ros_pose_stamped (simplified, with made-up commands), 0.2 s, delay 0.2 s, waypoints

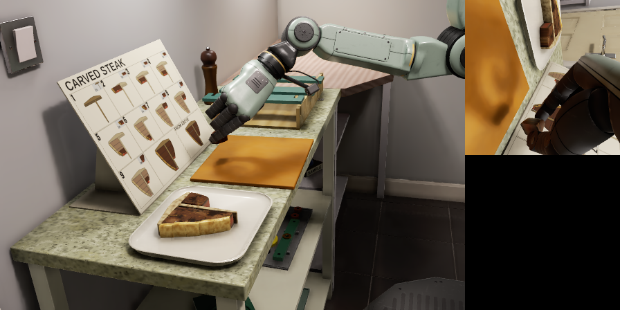R 549 225 74, 72 -4 -69, 1 100 -5, 5, tips 20 38 148, 22 72 150, 8 52 81, -13 49 72. Camera 156 1116 437, 35 -85 -39, -93 -35 -7
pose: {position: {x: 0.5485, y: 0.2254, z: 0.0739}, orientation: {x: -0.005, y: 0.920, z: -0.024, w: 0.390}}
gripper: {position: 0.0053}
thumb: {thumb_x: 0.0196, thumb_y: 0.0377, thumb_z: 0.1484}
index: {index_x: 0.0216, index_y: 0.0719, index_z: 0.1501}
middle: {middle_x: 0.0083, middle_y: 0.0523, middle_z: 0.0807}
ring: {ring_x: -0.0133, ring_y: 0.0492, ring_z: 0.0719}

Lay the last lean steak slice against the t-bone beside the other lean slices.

pose: {position: {x: 0.5308, y: 0.2652, z: 0.0902}, orientation: {x: -0.157, y: 0.904, z: 0.000, w: 0.398}}
gripper: {position: 0.0000}
thumb: {thumb_x: 0.0206, thumb_y: 0.0447, thumb_z: 0.1471}
index: {index_x: 0.0226, index_y: 0.0652, index_z: 0.1481}
middle: {middle_x: 0.0083, middle_y: 0.0534, middle_z: 0.0764}
ring: {ring_x: -0.0133, ring_y: 0.0507, ring_z: 0.0680}
